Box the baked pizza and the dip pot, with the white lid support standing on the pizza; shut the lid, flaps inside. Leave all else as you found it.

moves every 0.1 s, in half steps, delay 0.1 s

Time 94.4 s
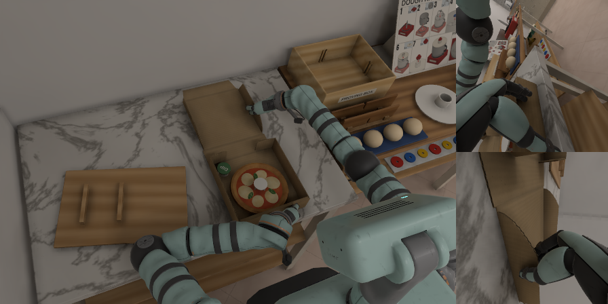C556 R543745460475574562407500463003t512532605i518548605m504546605e608705379 L558742354490597524425509435081t513510603i518411604m503410605e473714318

R506464481t500501499i500496500m500499499
R510442472t501512497i499495498m500498498
R514432467t502522492i499490495m500496497
R515432461t504529486i499485491m500493496
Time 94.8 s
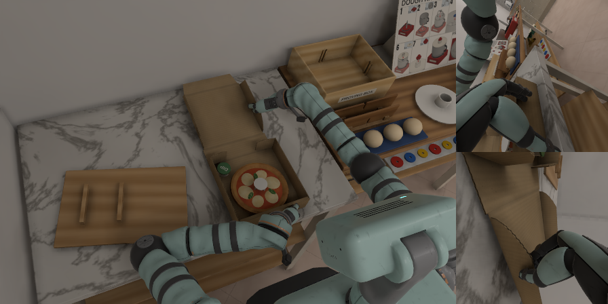C556 R545736456476574563407501463000t512532605i517544605m503544605e617709379 L558742354490597524425509435081t513510603i518411604m503410605e473714318

R516438453t503527487m501492496
R518446447501500503500
R522452442t504526487
R523456438502498501500
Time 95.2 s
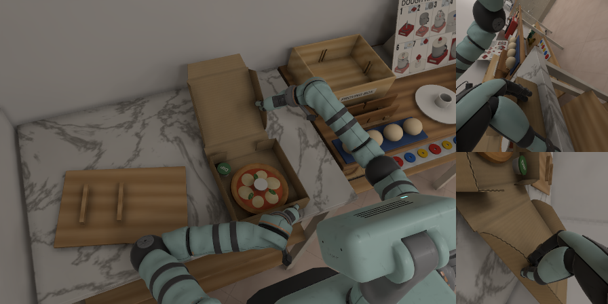C556 R549724446475573564407500464000t512534604i516544604m504544604e629711378 L558742354490597524425509435081t513510603i518411604m504411605e473714318

R524462434504498501500 L498498499
R525470433507500504500
R526480431509500505500 Lm497498499
R526490429511498504500 Lm497497499
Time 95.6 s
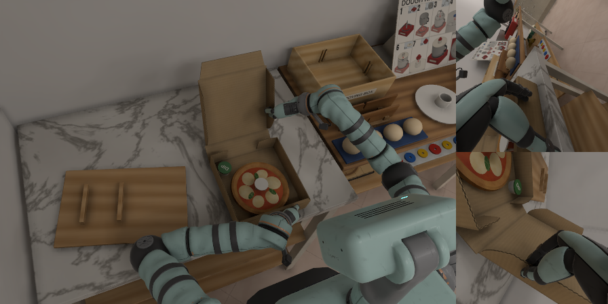C556 R554717432474569567407500464000t512534604i516543604m504544604e642715374 L558742354491597524425509435081t513510603i518411604m505411605e472714318

R527496427515498505500 Lm497498499
R526502431516500508500 Lm497498500
R519506443516500508500 Lm497498500
R516510455519498506500
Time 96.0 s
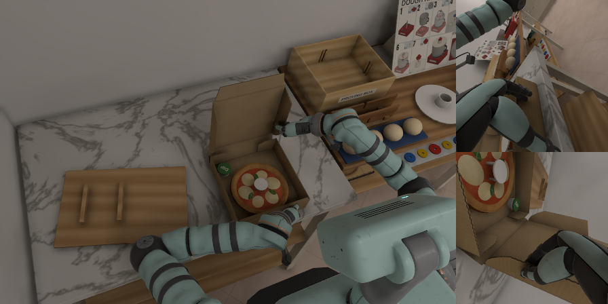C556 R559717419471561574407500463000t512534604i516543604m505544604e651720367 L558742354490597524425509435081t513510603i518411604m504411605e472714318

R514514460521498507500 Lm498497500
R513518462522500510500
R512520464524500510500
R512524466528500512500
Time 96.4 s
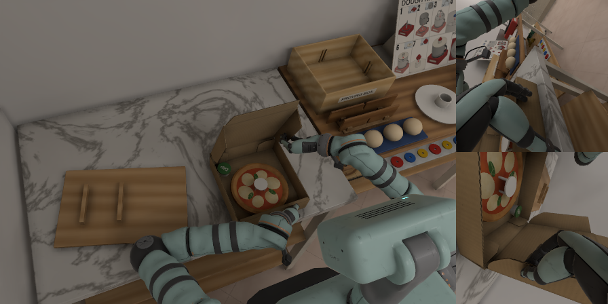C556 R563720410467544584407500463000t511534604i516543604m505544604e658731353 L558742354490597524425509435081t513510603i518411604m503410605e472714318

R510528470532500513500e508552420
R508534475532500513500
R507536479530500510500
R506532483525500508500
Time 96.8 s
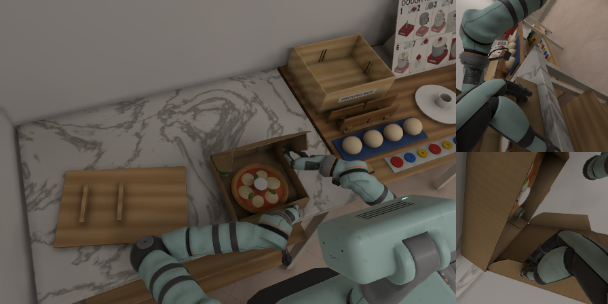C556 R565725405464523590407500463000t511534604i516543604m505544604e660739340 L558742354490597524425509435081t513510603i518411604m503410606e472714318

R502518488513500505500
R500506494
R499502497500500500500t505527486i501486493
Lm499497499
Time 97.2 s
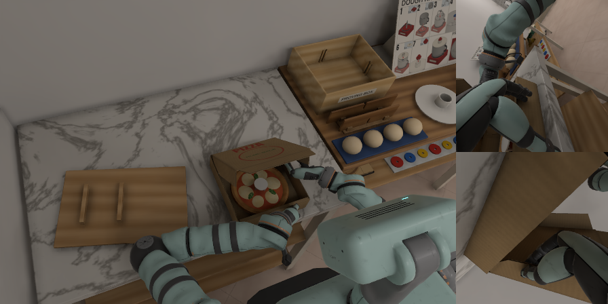C556 R566729403463510592407500463000t511534604i516543604m505544605e662742333 L558742354490597524425509435081t513510603i518411604m503411606e472714318

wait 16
Lm498497499
hold
hold
hold
hold
hold
hold
hold
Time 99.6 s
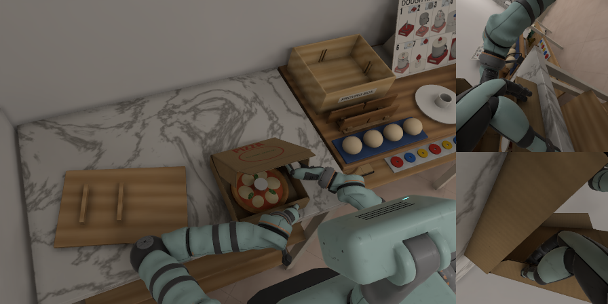C556 R566730403463510592407500463000t512534604i516544604m505544605e662742333 L558742354490597524425509435081t513510603i518411604m503410605e472714318

Rt506527486
Lm498497500
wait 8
Lm499498499
hold
hold
hold
hold
hold
hold
Lm499498500
hold
hold
hold
hold
hold
hold
Lm498498500
hold
hold
hold
hold
Lm499498500
Rt506528485m499491496
hold
Rm500493496
Rm502495498 Lm499498499
